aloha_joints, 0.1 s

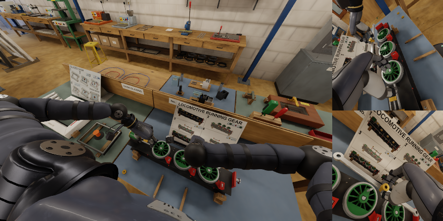R joints 73 13 -105 121 32 -99 113, 386 22 219, 0 -1 -100, 100 -3 0, 12, tips 16 32 124, 24 60 126, 6 58 125, -11 43 56, -22 42 51. L joints 31 87 -61 131 96 -42 -49, 311 248 227, 0 0 -100, -18 98 0, 51, tips 15 -14 124, 24 -80 125, 7 -80 125, -10 -40 66, -21 -39 60. Torso joints 901. Base. Camera 121 36 771, 60 30 -74, 45 -89 0
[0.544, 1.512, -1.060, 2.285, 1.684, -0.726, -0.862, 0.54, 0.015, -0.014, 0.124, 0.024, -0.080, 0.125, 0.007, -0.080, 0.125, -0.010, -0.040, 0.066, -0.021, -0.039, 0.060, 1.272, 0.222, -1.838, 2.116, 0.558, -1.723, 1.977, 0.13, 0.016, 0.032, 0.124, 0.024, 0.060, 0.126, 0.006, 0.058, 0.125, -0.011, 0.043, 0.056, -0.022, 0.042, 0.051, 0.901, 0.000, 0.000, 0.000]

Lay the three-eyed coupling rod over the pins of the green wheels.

[0.544, 1.511, -1.059, 2.287, 1.679, -0.727, -0.856, 0.53, 0.015, -0.013, 0.125, 0.024, -0.080, 0.125, 0.006, -0.081, 0.125, -0.010, -0.041, 0.066, -0.021, -0.039, 0.060, 1.269, 0.186, -1.853, 2.086, 0.543, -1.678, 1.951, 0.00, 0.019, 0.048, 0.119, 0.022, 0.048, 0.122, 0.006, 0.054, 0.123, -0.011, 0.043, 0.055, -0.022, 0.042, 0.051, 0.901, 0.000, 0.000, 0.000]
